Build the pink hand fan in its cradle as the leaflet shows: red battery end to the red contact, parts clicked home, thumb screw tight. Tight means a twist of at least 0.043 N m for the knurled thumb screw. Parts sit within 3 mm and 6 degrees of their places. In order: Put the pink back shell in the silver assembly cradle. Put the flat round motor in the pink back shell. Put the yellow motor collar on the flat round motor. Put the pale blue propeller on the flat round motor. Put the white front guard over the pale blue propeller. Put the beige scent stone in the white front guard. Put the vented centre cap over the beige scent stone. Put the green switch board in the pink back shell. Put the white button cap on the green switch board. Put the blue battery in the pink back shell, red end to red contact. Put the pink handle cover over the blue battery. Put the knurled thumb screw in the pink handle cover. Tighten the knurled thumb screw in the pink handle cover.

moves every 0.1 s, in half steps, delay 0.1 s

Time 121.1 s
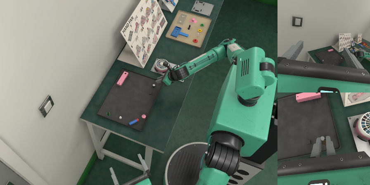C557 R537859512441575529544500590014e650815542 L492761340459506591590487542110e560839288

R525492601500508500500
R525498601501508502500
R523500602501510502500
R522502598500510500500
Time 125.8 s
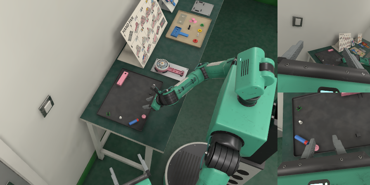C557 R517856463440575526540500592048e611842513 L492761340459506591590487542110e560839288

R489548457499496502500
R498546484
R501528498
R502510499
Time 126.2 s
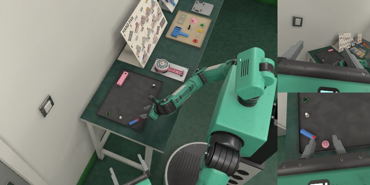C557 R513866452439575524537500593048e608845506 L492761340459506591590487542110e560839288

hold
hold
hold
hold
R503498503
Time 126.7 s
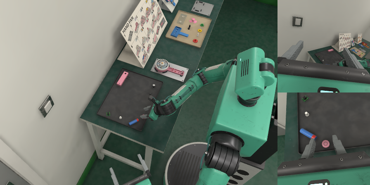C557 R513867452438575524537501593048e609845506 L492761340459506591590487542110e560839288

hold
hold
hold
R502512501
R501526502501500498500
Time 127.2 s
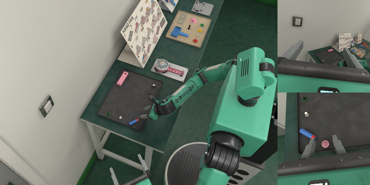C557 R513867453439575524537501593048e609845506 L492761340459506591590487542110e560839288

R500534500
R500532500500500500500
R502528501
R502522501
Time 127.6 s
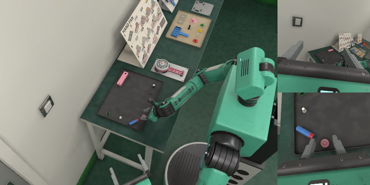C557 R513873452439576525537500593048e610846505 L492761340459506591590487542110e560839288

R502514501
R502508499
hold
hold
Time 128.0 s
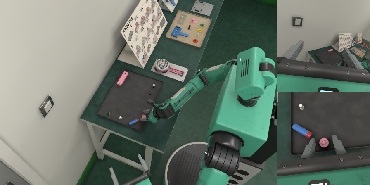C557 R513877453439576525537500593048e611846505 L492761340459506591590487542110e560839288

R502498501500500500460
R502498501500500500460
R502498501500500500460
hold
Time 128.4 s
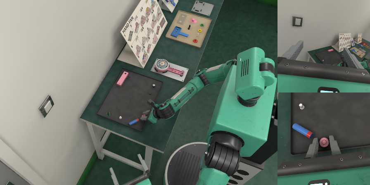C557 R513877453439576525537500593025e611847505 L492761340459506591590487542110e560839288

hold
hold
R502474501e498500499
R502448501
R504422507
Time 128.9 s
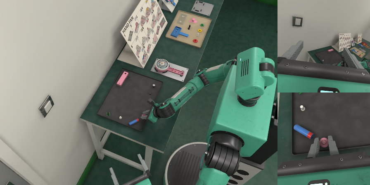C557 R513875453439576525537500593024e611847505 L492761340459506591590487542110e560839288

R507410519500502500500
R515422548500504500500
R526444576500506500500
R533472595501506502500
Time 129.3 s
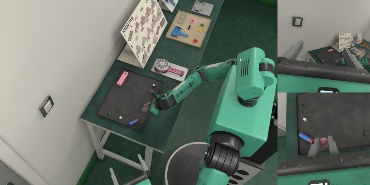C557 R514859457440576525538500592024e608843509 L492761340459506591590487542110e560839288

R535490600501508502500e564474562
R535498602500508500500e569472556
R537500600500508500500
R537500600502508499500
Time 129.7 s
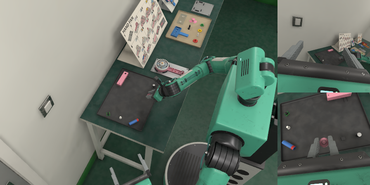C557 R522855480441575528544500590024e621837523 L492761340459506591590487542110e560839288

R537500602502508499500
R535498602500508500500
R535500602500508500500
R537500602500508500500
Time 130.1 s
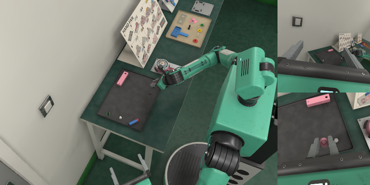C557 R529855502443575532549500587024e635827535 L492761340459506591590487542110e560839288

R537500602501508502500e568440538
R538500604500508500500e565438535
R535498600500506500500e558436530
R535498602502508499500
